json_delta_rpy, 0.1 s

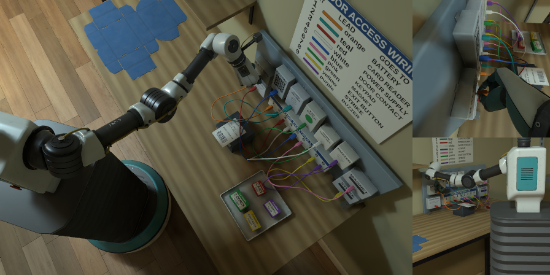R 568 -615 165, 52 -24 -82, -75 -58 -30, 0, tips 9 45 120, 15 65 126, 6 45 63, -10 43 56, -22 42 50. Base. Camera -108 -664 1216, 33 15 -93, 29 -95 -5

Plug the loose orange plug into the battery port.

{"arm": {"position": {"x": -0.9, "y": 0.5, "z": 0.1}, "rotation": {"roll": 0.0, "pitch": 0.0, "yaw": 1.9}, "thumb": {"thumb_x": 0.2, "thumb_y": -1.0, "thumb_z": 2.0}, "index": {"index_x": -0.1, "index_y": 1.1, "index_z": 2.0}}}
